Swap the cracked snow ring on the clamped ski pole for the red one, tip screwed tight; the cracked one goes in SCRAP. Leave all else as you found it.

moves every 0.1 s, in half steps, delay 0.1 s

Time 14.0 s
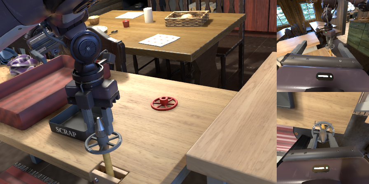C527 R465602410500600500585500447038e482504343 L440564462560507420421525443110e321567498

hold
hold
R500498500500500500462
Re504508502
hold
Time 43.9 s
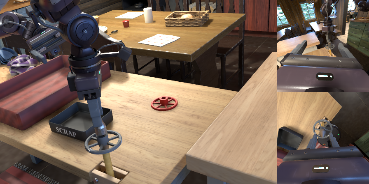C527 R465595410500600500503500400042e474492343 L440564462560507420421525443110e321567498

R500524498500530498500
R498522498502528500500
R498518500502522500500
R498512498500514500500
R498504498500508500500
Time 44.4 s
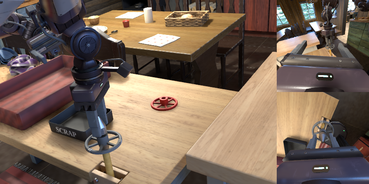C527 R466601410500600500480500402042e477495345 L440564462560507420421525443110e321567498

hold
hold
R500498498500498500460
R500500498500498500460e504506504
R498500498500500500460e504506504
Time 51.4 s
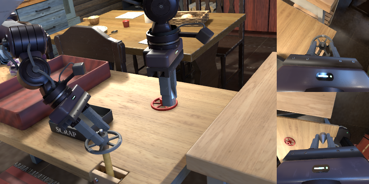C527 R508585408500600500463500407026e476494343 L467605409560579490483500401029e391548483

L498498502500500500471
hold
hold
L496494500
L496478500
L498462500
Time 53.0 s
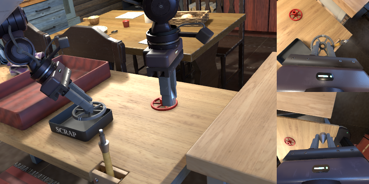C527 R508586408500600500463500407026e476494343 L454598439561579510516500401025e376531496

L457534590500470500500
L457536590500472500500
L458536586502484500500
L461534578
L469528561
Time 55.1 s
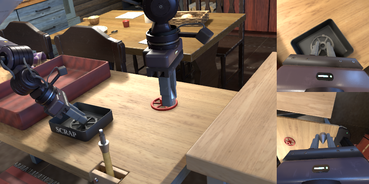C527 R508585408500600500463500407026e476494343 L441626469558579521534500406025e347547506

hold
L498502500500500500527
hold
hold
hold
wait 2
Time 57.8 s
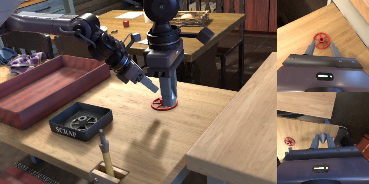C527 R508586408500600500463500407026e476494343 L500613486560577521532500405052e386542490

hold
hold
hold
L511516507
L522534515
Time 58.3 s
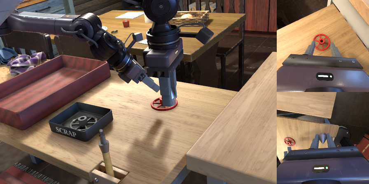C527 R508585408500600500463500407026e476494343 L501614487561577521532500405052e387543488

L524542515
L523538513
L513532508
L506526505
L502522502
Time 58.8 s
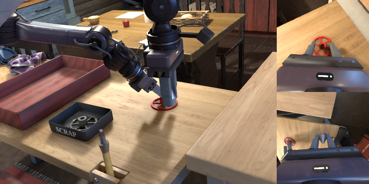C527 R508586408500600500463500407026e476494343 L507625490561577521532500405052e392549482

L500520500
L498510500
L496502500
hold
hold
hold
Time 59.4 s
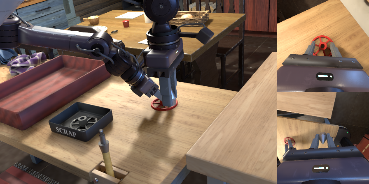C527 R508586408500600500463500407026e476494343 L508628490561577521532500405052e393551481

L496498502500498500460
L496498500500498500460
L496498500500500500460
hold
hold
L498498500500500498462
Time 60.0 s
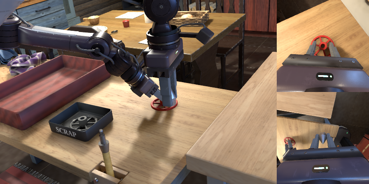C527 R508586408500600500463500407026e476494343 L507628490560577521533500405031e393551481

hold
hold
L494492497
L493466493
L489436487500502500500
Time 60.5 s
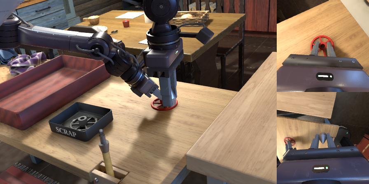C527 R508586408500600500463500407026e476494343 L507627490561576521533500405026e392549482

L480422465500506500500
L469426440500512500500
L461440423500518500500e479466522
L456454412500520502500e481470522
L452460408500520502500
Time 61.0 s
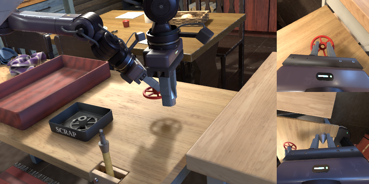C527 R508585408500600500463500407026e476494343 L500608475563576515522501403026e386539490

L452462406498522500500
L454462406498522500500
L452462406500522500500
L452462408500522500500
L454462408500520500500
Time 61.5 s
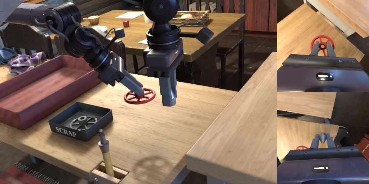C527 R508585408500600500463500407026e476494343 L487598449565576502502500400026e382535493

L452462408500520502500
L452464408500522502500
L456476414500518500500
L459488423500512500500e518488484
L462498427
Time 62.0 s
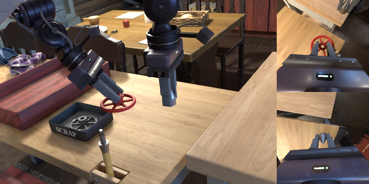C527 R508586408500600500463500407026e476494343 L475590425564577490484501401026e386530489

L465504436
L470506444
L475508457
L484504478
L493500495
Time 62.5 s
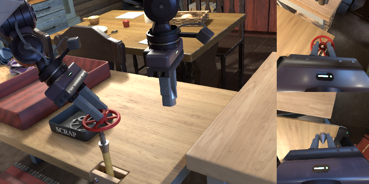C527 R508586408500600500463500407026e476494343 L468591410563577489483501402026e392530484

hold
hold
L496510500
L496522500
L498524500
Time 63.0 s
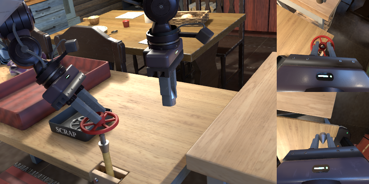C527 R508586408500600500463500407026e476494343 L467593410563577489483501402026e392532484

L498522500
L496522500
L496522500
L496524500
L498528502
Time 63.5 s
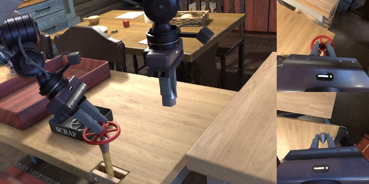C527 R508586408500600500463500407026e476494343 L467600409563577489483500402026e392535484

L498526502
L496524500
L498514500
hold
hold
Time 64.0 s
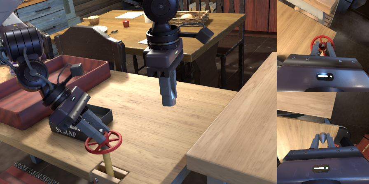C527 R508585408500600500463500407026e476494343 L467605410563577489483500401026e392538484

hold
L496502500500500500526
hold
hold
hold
L498498500
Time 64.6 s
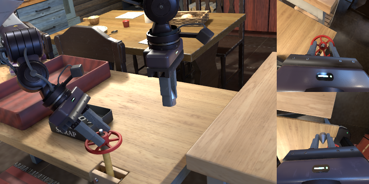C527 R508586408500600500463500407026e476494343 L467606410563577489483500401052e392538484

hold
hold
hold
L492484501
L484456502
L477430507
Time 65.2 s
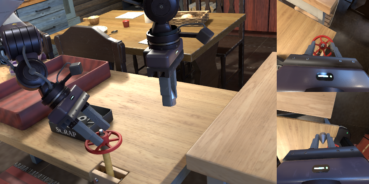C527 R508586408500600500463500407026e476494343 L466601410563577489483500401052e391536485

L472416517
R484498500500494500500 L475430543500492500500
R460500501500484500500 L479460574500482500500
R439502503500476498500 L483482595500476500500
R423502503500470500500 L486494603500474500500e445494538
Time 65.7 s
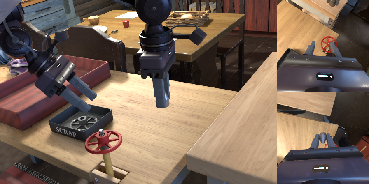C527 R501586408500600500473500404026e475493341 L461587425564577496494500400052e381529493

R417502503500466502500 L488500603500476500500e446496534
R417504501500466500500 L488502601500476500500
R417504503500466500500 L486500601500476500500
R417502503500466500500 L486500603500476500500
R421504503500468502500 L486500601500476500500
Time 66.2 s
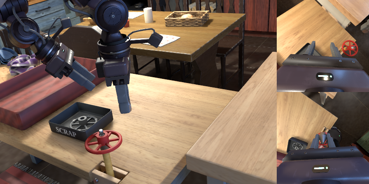C527 R478587409501600500506500400026e473490339 L458587454563577511518500402052e365529502

R429508502500468502500 L487500599502476500500
R445518502500476500500e506504515 L490500585502478500500
R466530500500488500500 L493500564500484500500
R482538500 L496500538500490500500
R492538499
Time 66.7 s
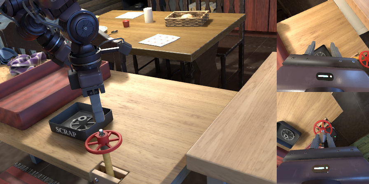C527 R466594410500600500524500403026e474491343 L456588475560577522534500406052e355530505

R498530498 L498498500
R498520498
R498514498
R498514498
R498512498
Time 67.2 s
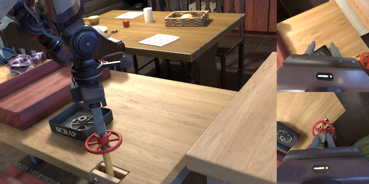C527 R466601410500600500524500403026e476493346 L456587475560577522535500406052e356530505

hold
R496504498
hold
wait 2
R496504498500544500500
R496504498500590500500e514520500
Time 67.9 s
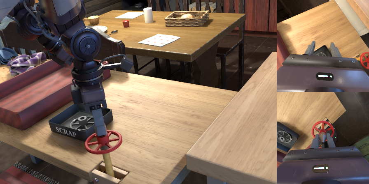C527 R466601410500600500510500401025e476493346 L456588475560577522535500406052e356530505

R496504498500604500500
R496504498500606502500
R496504498500608500500e512520499
R496504498500608500500
R496504500500608500500
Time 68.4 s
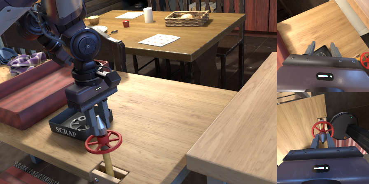C527 R466601410500600500421500438025e479498344 L456588475560577522535500406052e356530505

R496504500500608500500e512520501
R496504498500606500500
R496504498500608500500
R496504498500608500500e510518499
R496504498500608500500
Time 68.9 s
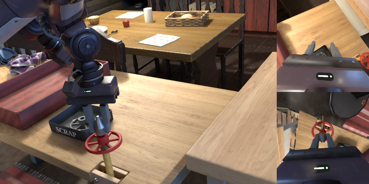C527 R466601410500600500406500535025e481502343 L456587475560577522535500406052e356530505

R496504498500608500500
R496504500500608500500
R496504498500608500500e500500504
R496504498500606500500
R496504498500608500500
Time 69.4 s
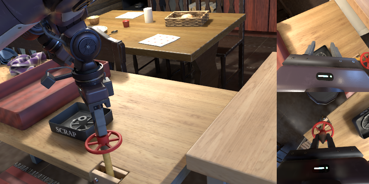C527 R466601410500600500481500598025e481503343 L456588475560577522535500406052e356530505

R496504498500608500500
R496504498500608500500e499496508
R496504498500608500500
R496504498500608502500
R496504498500606502500
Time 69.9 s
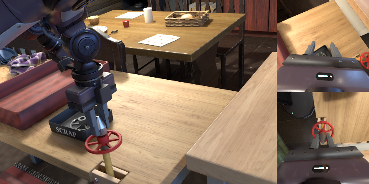C527 R466601410500600500574500567025e481503343 L456587475560577522535500406052e356530505

R496504498500606500500e501500506
R496504498500608500500
R496504498500608502500
R496504498500608502500
R496504498500608500500
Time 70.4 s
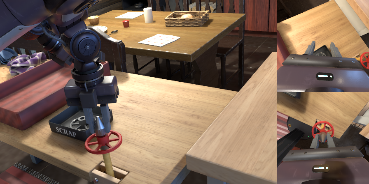C527 R466601410500600500596500472025e482504343 L456588475560577522535500406052e356530505

R496504498500600500500e497496508
R496504498500562502500
R496504498500522502500
hold
hold
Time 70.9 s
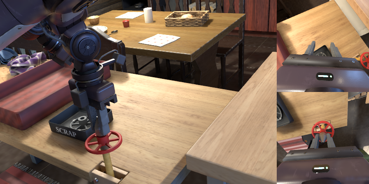C527 R466601410500600500572500431025e481503343 L456587475560577522535500406052e356530505

R496504498500500500513
hold
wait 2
R498500500
hold
R498498500500478500500
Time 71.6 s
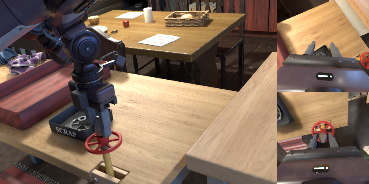C527 R465602410500600500572500431038e482503343 L456588475560577522535500406052e356530505

R498496498500436500500
R498496500500408500500
R498496500500400500500
R498496500500400500500e495490507
R498496500500400500500
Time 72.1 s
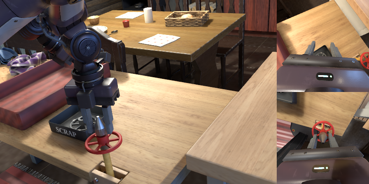C527 R465601410500600500600500495038e480500344 L456587475560577522535500406052e356530505

R498498498500400500500
R498498498500400500500
R498498500500400498500e495490507
R498498500500398500500
R498500500500400500500e504504502
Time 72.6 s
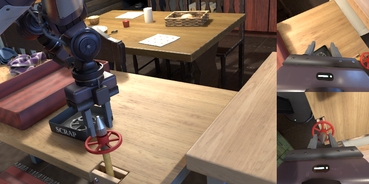C527 R465601410500600500561500579038e478496345 L456587475560577522535500406052e356530505

R498498500500400500500e506508501
R498498498500400500500
R498498498502400500500e493492505
R496500500500398500500e506508501
R498500500500398500500
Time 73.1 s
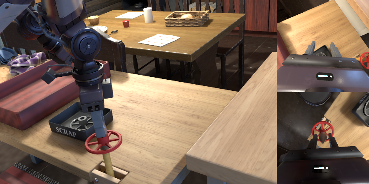C527 R465601410500600500469500595038e478497345 L456587475560577522535500406052e356530505

R500500500500400500500
R498498500500400500500e504504502
R496498498500400500500e510514497
R498498498502400500500
R498498500502400500500e495492506
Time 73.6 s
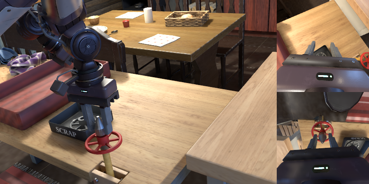C527 R465601410500600500404500528038e478497344 L456587475560577522535500406052e356530505

R498498500500400500500e504506504
R498500498500400500500e506508503
R498500498500400500500
R498498500500398500500e497496506
R498498500500398500500e506510501
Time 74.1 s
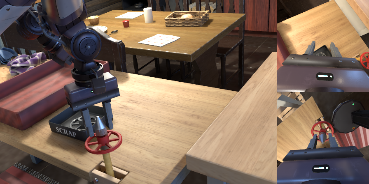C527 R465601410500600500423500437038e478496345 L456588475560577522535500406052e356530505

R498498500500424500500
R498500500500464500500
R498500498
hold
hold
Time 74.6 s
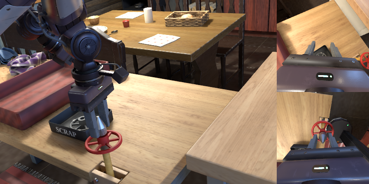C527 R465601410500600500458500409038e478497345 L456587475560577522535500406052e356530505

R498498500
R498498500500500500462
hold
hold
hold
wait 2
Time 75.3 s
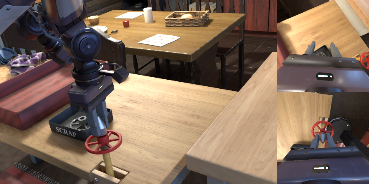C527 R465601410500600500458500409026e478497345 L456588475560577522535500406052e356530505

R498498498500508498500
R498498498500544498500
R498498498500582500500e510516499
R498500498500598500500
R498500498500600500500
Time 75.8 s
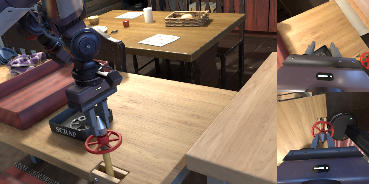C527 R465601410500600500424500435026e479499344 L456587475560577522535500406052e356530505

R498500498500600500500e508516499
R498500498500602500500
R498500498500602500500
R496500498500602500500e508516503
R496500498500600500500
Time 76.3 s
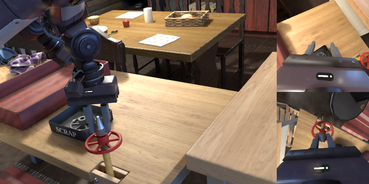C527 R466601410500600500403500526026e481503343 L456588475560577522535500406052e356530505

R496500498500600500500
R496500498500602500500e497496508
R496500498500602500500
R496500498498600500500
R496500498498602500500
